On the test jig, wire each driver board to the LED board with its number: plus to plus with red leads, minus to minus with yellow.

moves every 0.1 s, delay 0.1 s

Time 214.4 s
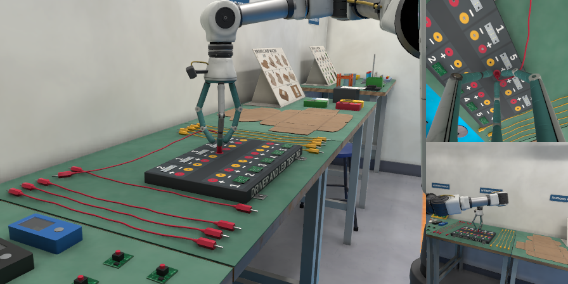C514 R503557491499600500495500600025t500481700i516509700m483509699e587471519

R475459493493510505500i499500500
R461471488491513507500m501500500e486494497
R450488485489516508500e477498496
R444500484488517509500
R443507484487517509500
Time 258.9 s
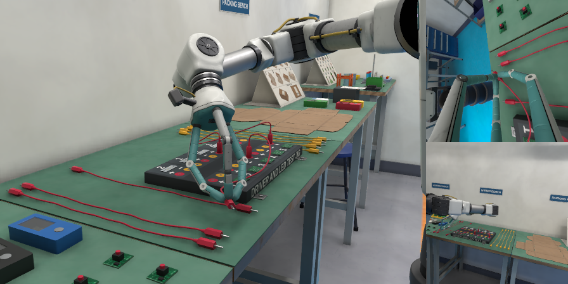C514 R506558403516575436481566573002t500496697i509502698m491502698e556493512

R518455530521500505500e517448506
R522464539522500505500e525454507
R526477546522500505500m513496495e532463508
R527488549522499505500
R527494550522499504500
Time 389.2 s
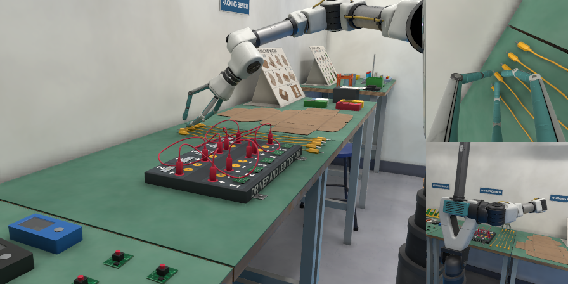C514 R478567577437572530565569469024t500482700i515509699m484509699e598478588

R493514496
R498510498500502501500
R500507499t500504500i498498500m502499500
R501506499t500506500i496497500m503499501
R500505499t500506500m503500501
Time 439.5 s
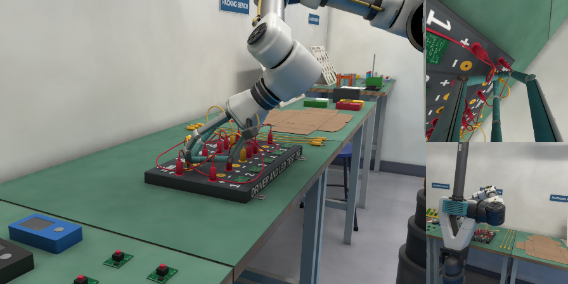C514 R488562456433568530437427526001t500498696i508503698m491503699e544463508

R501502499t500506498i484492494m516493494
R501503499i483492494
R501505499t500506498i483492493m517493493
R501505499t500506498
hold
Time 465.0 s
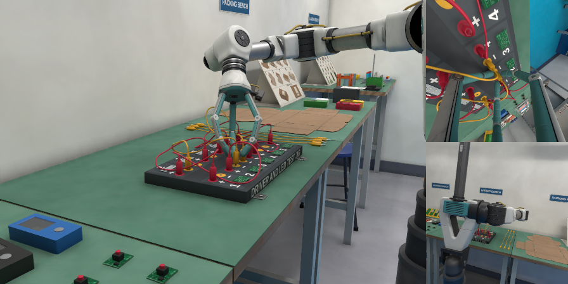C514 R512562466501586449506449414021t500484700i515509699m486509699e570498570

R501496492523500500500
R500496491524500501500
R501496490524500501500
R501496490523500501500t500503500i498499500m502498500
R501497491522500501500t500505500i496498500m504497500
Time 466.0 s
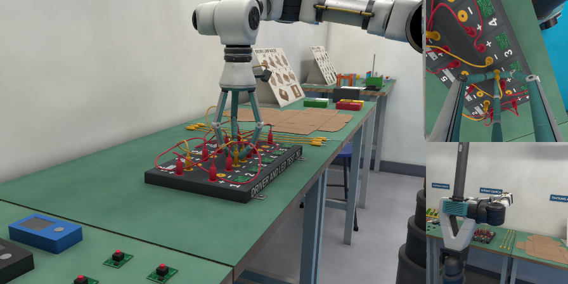C514 R513561465500600500506500400010t500490700i510506700m490506700e551473543

Rt500523490i474484487m528484486
R500500500t500536483i459476475m543475474
R501501500t500538481i455473471m546473470e500499499
R501503500
R501505500i456473471
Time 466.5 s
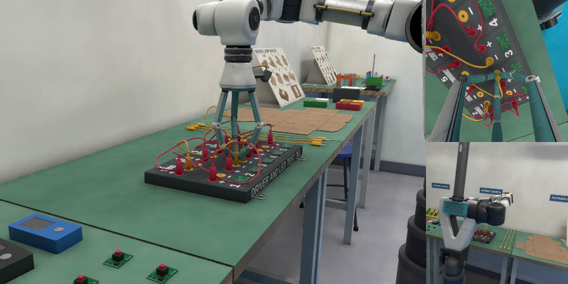C514 R513562465500600500506500400005t500494698i508506699m491506699e552473543

R501508501
R501510501
R501512501
R501512501
R501511501
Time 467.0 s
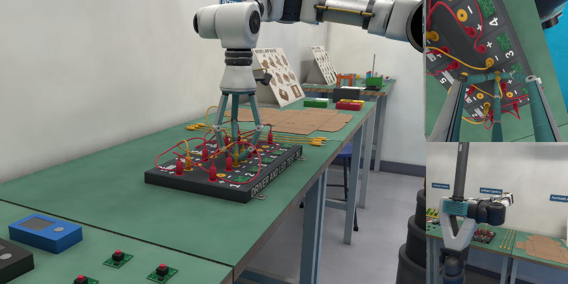C514 R513563465499600499506499400005t500494698i508507698m491506699e552474544

R501511501
hold
hold
R501506499t500531485i462476477m540476476
R501501498t500527487i466478481m536479480
R500498497t500525489i469480483m533480482
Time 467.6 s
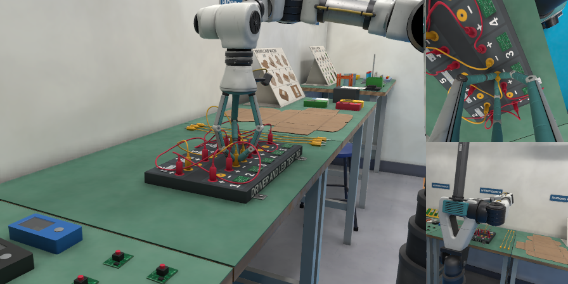C514 R513563465500600499506500400006t500493698i508507698m491506699e552474544

R500496497t500523490i471481485m531482484
Rt500522491i473483486m529483485
R501496498t500522491i474483487m528484486
Rt500521491i475484487m527484486
R501497498t500521492i475484488m527485487
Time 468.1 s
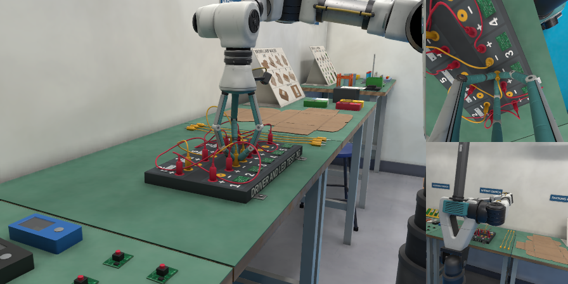C514 R513563465500600500506500400006t500492699i508506699m491505699e552473543

Rm526485487
Rt500520492i476485488
Rm526485488
R501496498m525485488
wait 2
R501497498t500520492i477486489m525486488
R501498498t500513495i484490492m518490492
Rt500500498i497497497m504498497
R501495498t500492500i506502500m495503500
R501485499t500491501i507504501m493504500
R500473501t500492501i507504501m493505500
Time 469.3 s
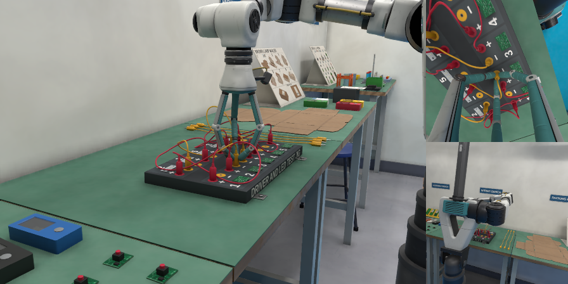C514 R513562464500600500506500400013t500487699i511506699m489506699e552472543

R498461510502496502500t500497501i503502501m497503501
R496455521503493505500m500501500
R494463538505488507500t500501500
R491479552506486509500
R489495561507484509500
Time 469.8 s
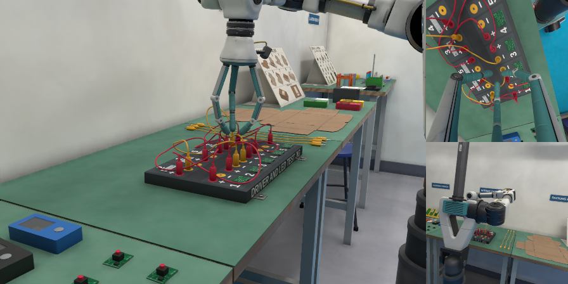C514 R511546474493600503516504401024t500482700i516509700m484509699e559463551

R488503563508484510500
R488506563508484509500
R488507562509485509500e532502537
R488508563510485509500e533503535
R489508563510485509500e533503531
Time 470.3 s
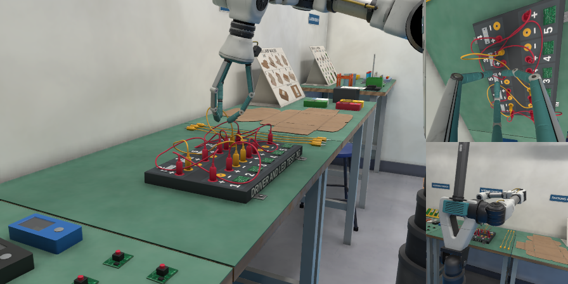C514 R504547504477597511538520409024t500482700i516509700m484509699e573463568

R489508562511485508500
R488507563511485508500
R488507562512485508500
R488507563512485508500
R488508563513486508500e535508523
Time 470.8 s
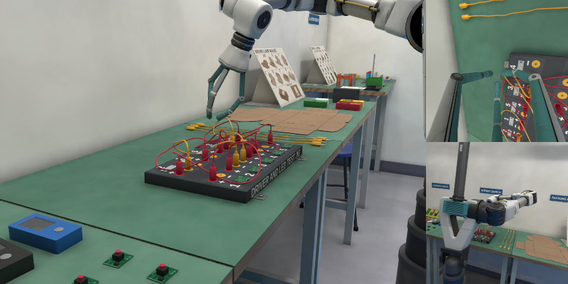C514 R498551533462590520554539425024t500482700i516509700m484509699e589466581

R488508563513486507500
R488508563514487507500
R489509563514487507500
R488511562514487507500
R487512559514488507500e525515513
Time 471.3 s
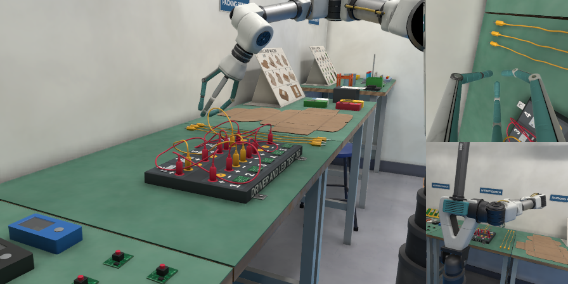C514 R491555566446579528563560451024t500482700i516509700m484509699e604471589

R488517550512490506500e515514508
R488522539510492504500e507513505
R490522524507495503500
R494518511
R497512502
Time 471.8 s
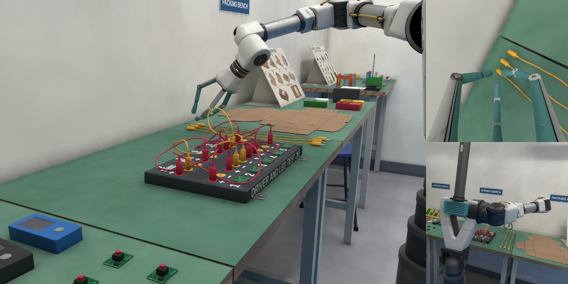C514 R486563583438572531564569467024t500482700i516509700m484509699e607477592

hold
R500500498
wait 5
R500499499
hold
hold
hold
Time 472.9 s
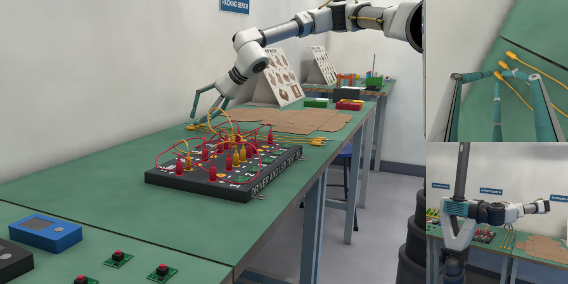C514 R485566583438572532564570467024t500482700i516509700m484509699e606478591

R495504499500501500500
R489510499500502500500
R488514499
R492514499
R497510499
R500507498t500503500i497498500m502498500
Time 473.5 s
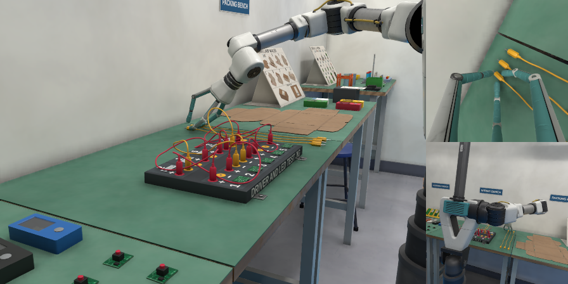C514 R482571584439572533563570466024t500482700i516509700m484509699e601481590

R501505498t500505500i495498500m504498500
R501505499t500505500i495499500
Rt500505500i495500500m504500501
Rt500505500i499503500m499503501
Rt500505500
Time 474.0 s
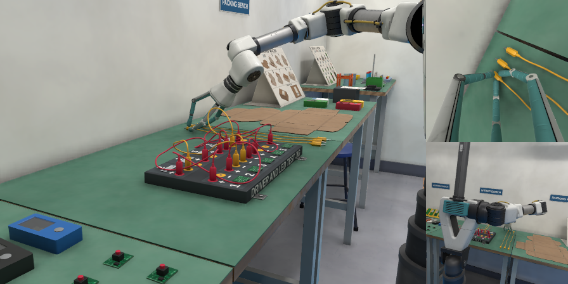C514 R482572583438571533563570466012t500489700i512504699m488504699e601481590

R500502500t500504499i494500499m505500499
R500496499t500506497i489497497m510497497e499496499
R501490499
R501482499
R501478499t500503499
R501480499t500503499i491497497m509497497
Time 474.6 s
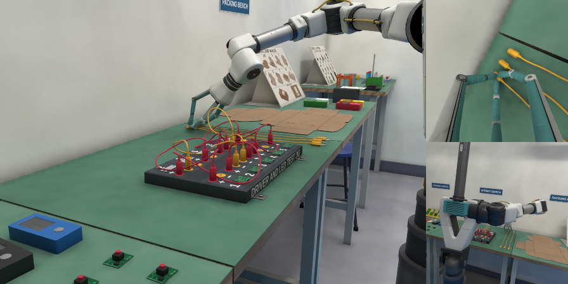C514 R482569584439572533563570466004t500494697i509503698m490503698e602479590

R500484498t500504499i490496496m510497497
Rt500504498i489496495m511496496
Ri488496495
hold
Rm512496496
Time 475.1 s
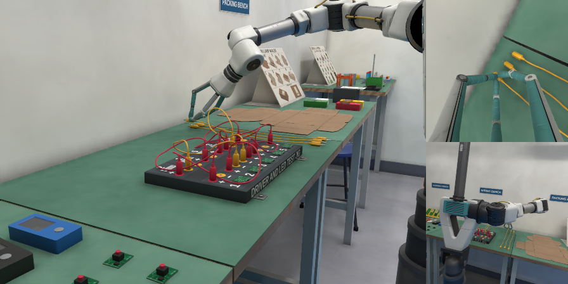C514 R482564583439572533563570466002t500496697i508503698m491503698e603477590

hold
R501496499501500499500
R503486497503498498500
R505474493507494496500
R509466489511491494500e503479497
R512464487514488491500e502474495
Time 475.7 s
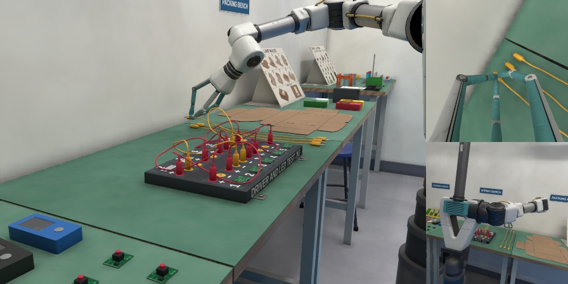C514 R483559582439572534567569472002t500496697i509503698m491503698e604473590

R515467484515487490500t500503499e502473495
R518470480515486489500
R522476477515487489500
R524480474515487489500
R526487472515487489500
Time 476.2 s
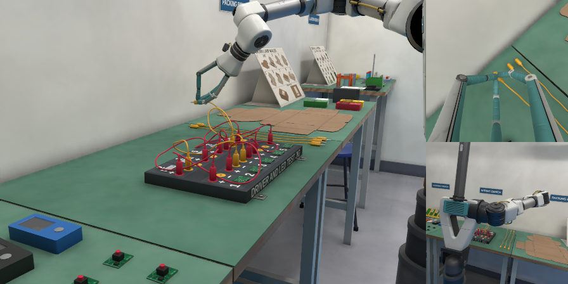C514 R490545575443573539580561502002t500496697i509503698m491503698e605461587

R527492471515486489500
R528496471515486488500i487496495e496483492
R528497471514486488500e494483490
R528498471514487488500m513497495e493483490
R528499471514487488500e491484489
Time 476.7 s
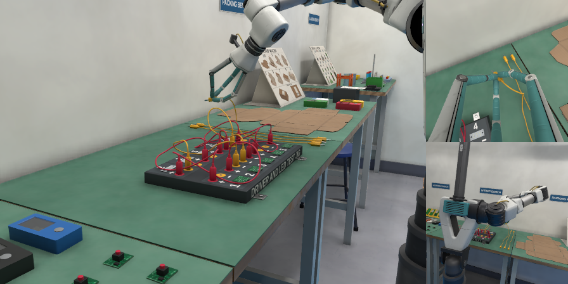C514 R503543563448573543585542532002t500496697i508503698m491503698e603453583

R528499471514486488500e489484487
R528499470514486487500e488482486
R528499470513486487500e486483483
R528499471513487487500
R527499471513487487500
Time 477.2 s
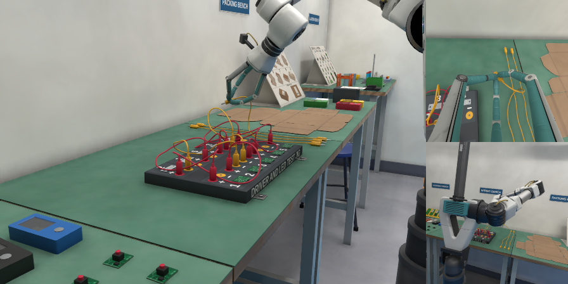C514 R517543549452573548580513559002t500496697i509502698m491503698e596445576

R528499471513487487500
R528499471513487487500
R528499471513486486500
R528499470512486486500i487497495e480485472
R528499470512487486500
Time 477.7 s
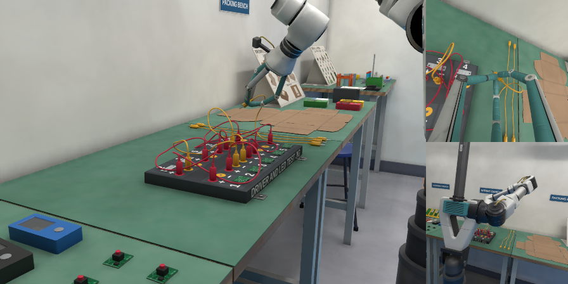C514 R528543538456572553567487573002t500496697i509502698m491503698e586438565

R528499470512487486500
R528499471512487486500
R527499471512487485500
R527499470511487485500
R524499468511487485500e477495460
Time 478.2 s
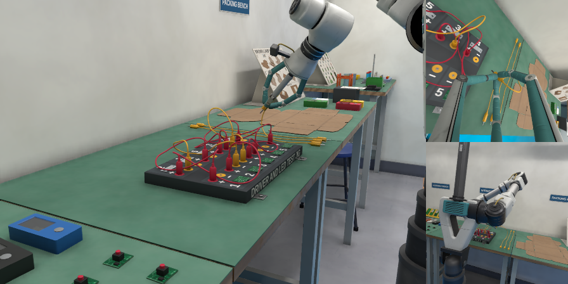C514 R540543525461572558545460580002t500496697i509503698m491503698e575433549

R520499465511487485500e476496457
R511499462511487485500e476499455
R503499461511487484500t500502500m514497495
R492500462510487484500
R484500465510487484500
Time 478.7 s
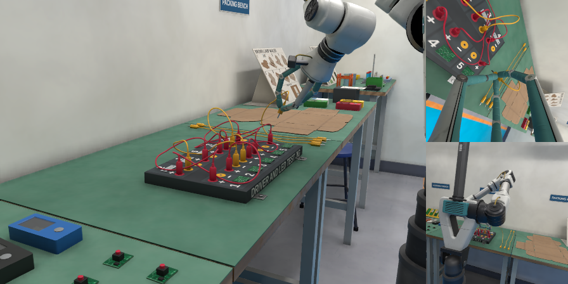C514 R546543509465570562516439578002t500496697i509503698m491503698e564433529

R477502467510487484500
R474505470510487484500
R475513473510487484500
R478520476509487485500
R485528483507490488500
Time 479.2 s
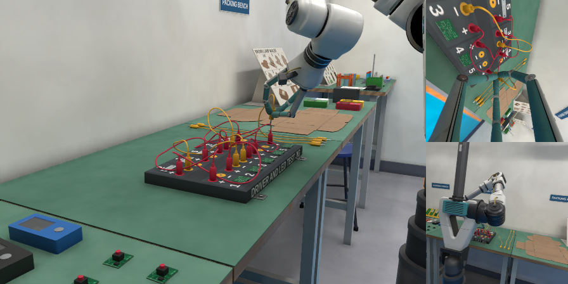C514 R536546496471569566484428567002t500496697i509503698m491503698e555440515

R491531490504493493500
R497527496502496497500
R500520498e493512491
R501511498t500505498i487494495m513495495
hold
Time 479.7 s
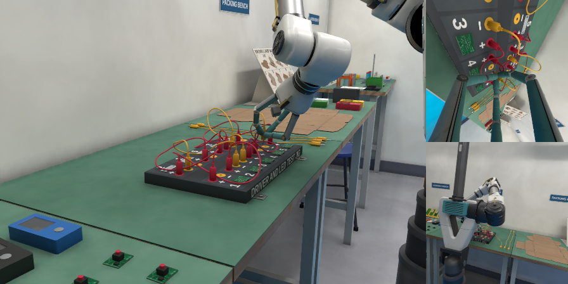C514 R533558493471568568472426562002t500496697i508503698m491503698e550448509

R500500499
Rm513495496
hold
R500499499
R499500502500500499500
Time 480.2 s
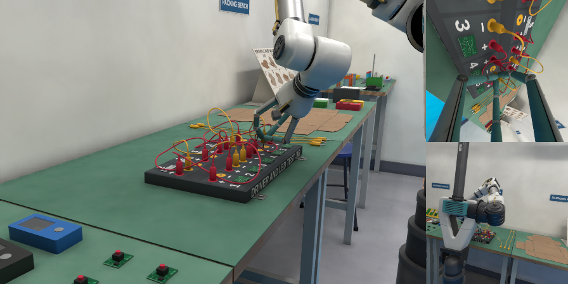C514 R533558493471568567472427562002t500497697i508503698m491503698e550448509

R497500506
R496501508
R496502507
R498503503
R499503501
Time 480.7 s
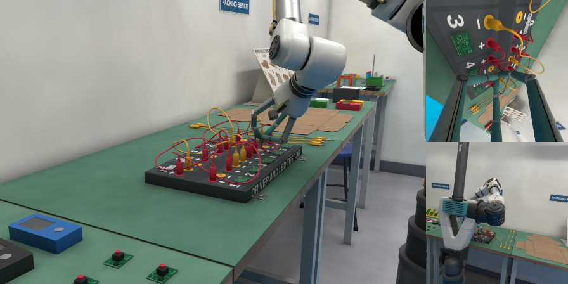C514 R531559496472568567471427562002t500497697i509502698m491503699e550448511

R500504499
R501505499
R501505499
R501505499
hold
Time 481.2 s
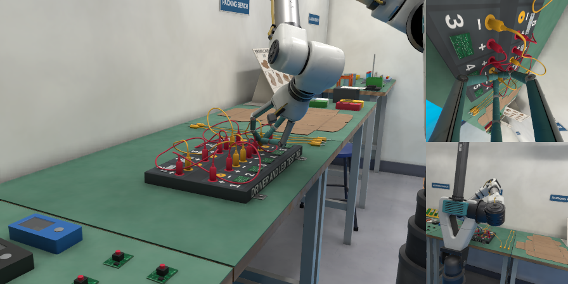C514 R531561496472568567471427562002t500497697i508503698m491503699e550450511

R500502499
hold
hold
hold
R500502498t500507498i484492494m516493494
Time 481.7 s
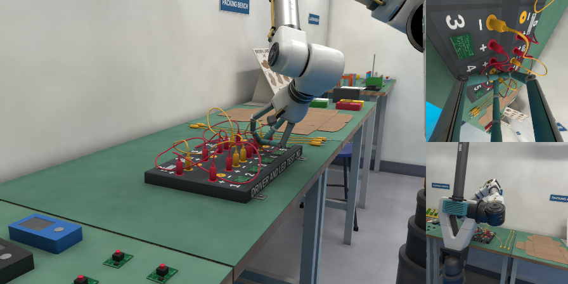C514 R531562496472568567471427562002t500497697i508504698m491503699e549450511

R501504498m516493493
R501505498i483491493m517493493
R500505499t500507497m517492493
R500503499
hold
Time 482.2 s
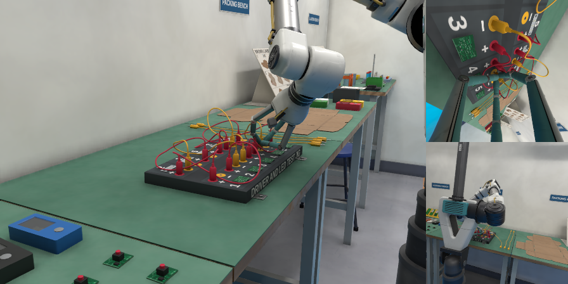C514 R531563496472568568471427562001t500499696i508505699m491503699e549451510

hold
R500500499t500505498m517492493
R500498500t500500499i489493495m512495495
R500497500t500491502i499499499m503501499
R500496500498500499500t500486503i505503501m496505500
R499495501494500497500t500487503i506504501m495506501
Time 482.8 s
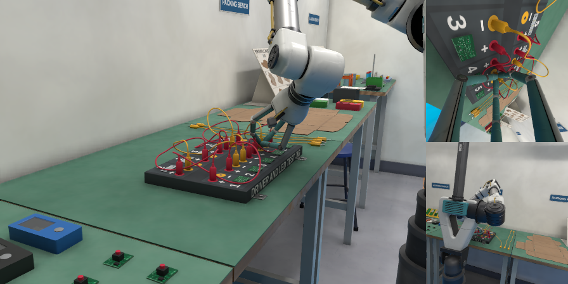C514 R531563496472569567471427562008t500491698i509505698m490504699e549451511

R498494503488500495500i507504501m495506501
R498495505483500493500i506503501
R498495507480500491500m500501500
R498495507479500491500
R497495507479500491500i499499500
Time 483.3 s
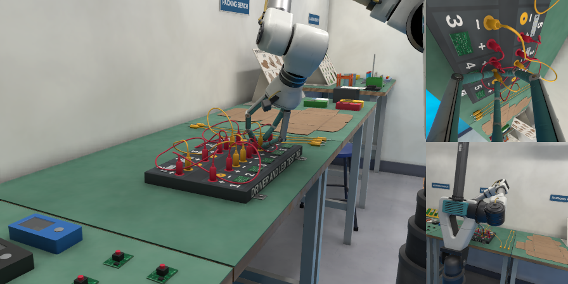C514 R531562497480586548464448578022t500484699i516509700m485509700e556449535

R497496506479500491500i498499500
R497497505479500490500
R497497506479500491500
R497497506479500491500t500502500i498499500m502498500
R498497506480500492500t500504500i495497500m504497500
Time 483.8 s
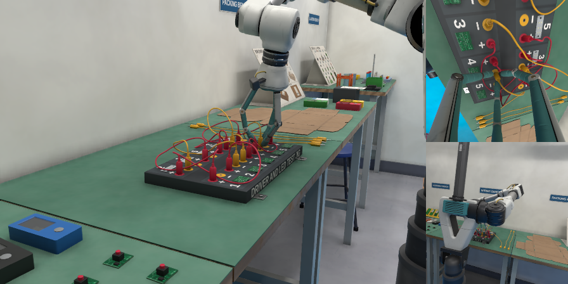C514 R530561498493598517460482590020t500484699i514508700m486508699e569457561

R498498505482500493500t500504500m504497500
R498498503488500495500t500504500i495497500m504498500
Rt500504500i495497500m504498500
Rt500499500i499500500m504498500
Rt500507498i491495497m508495497
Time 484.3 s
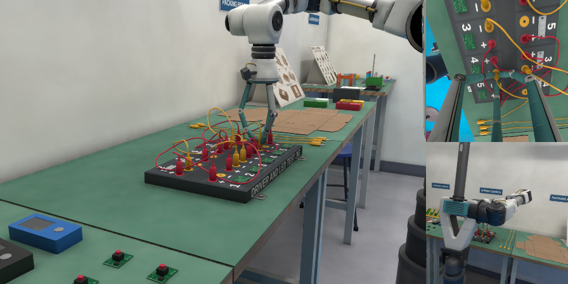C514 R530561499500600500459500591010t500488700i509505700m490505700e576464571

R501499497t500521491i474485487m525485487
R501500497t500528488i466480481m533481481
R501501497e501499501
R501503498t500524489
R502505498t500526488i466479479m534480480
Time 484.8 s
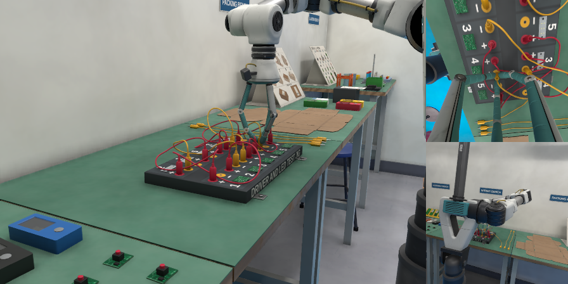C514 R530561499500600500459500591006t500491698i508505699m492505699e576463570

R502508498t500529487i461476476m538477477
R503511498t500532485i458474472m542475473
R503512499t500534483i456473470m544474471
R503512499
R502511499i456474471m543474472
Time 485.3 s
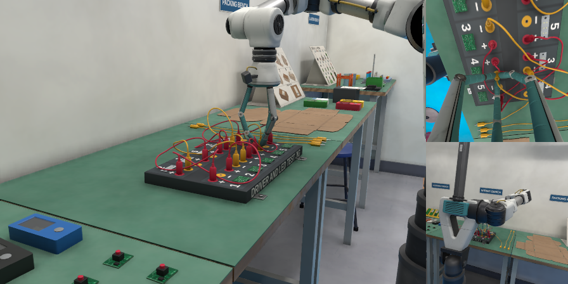C514 R530563498499600500459500591005t500492697i508505699m493505698e575464570

R502511499
hold
hold
R502506500t500528487i461476477m538477478
R501501500t500525490i466478481m534479482
R500498500t500522491i468480483m531481484
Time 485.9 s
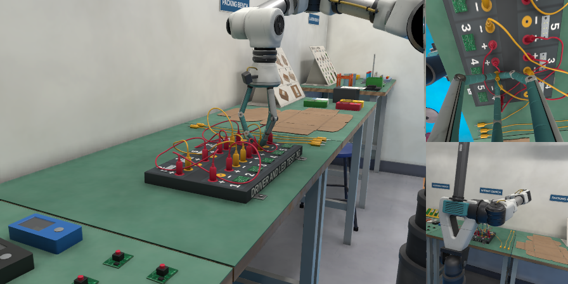C514 R530563498499600500459500591006t500492697i508506699m493506698e575464570

R500495500t500521492i471482485m528482486
Rt500520492i472484486m527484486
Rt500520492i473484487m526485487
Rt500520492i474485487m525486487
Rt500519493i475485488m525486488
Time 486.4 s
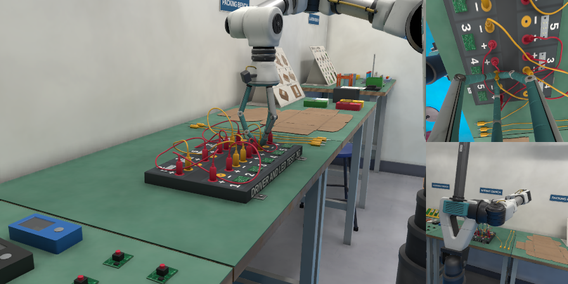C514 R530563499500600500459500591006t500490698i508505699m492505699e575464570

hold
Rt500518493i476486488m524486489
hold
R500496499
Rm523487488
hold
R501496499
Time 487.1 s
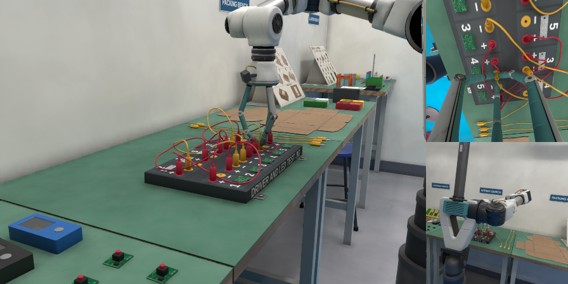C514 R530562499500600500459500591007t500490698i508505699m492505699e575464571

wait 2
R501497499t500509497i488493495m512493495
Rt500499500i499500500m500500501
Ri501500500m499500500
R500495498t500499500i501501500m499501500
R500487498t500499500i501501499m499501499
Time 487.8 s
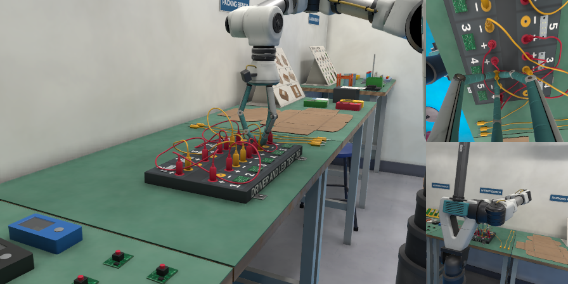C514 R530562499500600500459500591011t500488699i510506700m490506700e576464571

R501477499t500498499i502501499m498501499e506489502
R504467503498497497500t500495500i505503500m495503500
R508462508497494494500m495502500
R515468517494490490500t500497501
R521479525492488488500
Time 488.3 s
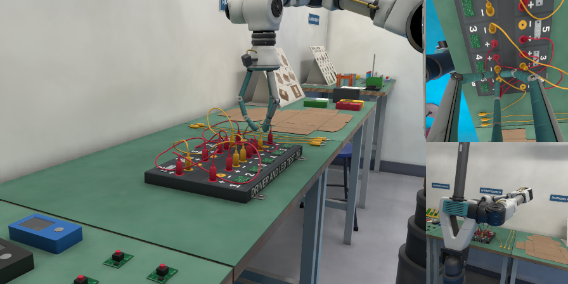C514 R532550500504600497455504589021t500483699i514509700m485509699e581460574

R526493531491487486500i501500500e527519526
R528502533490486486500e526521524
R528508532490486486500
R528510532489486487500
R528511532488487487500
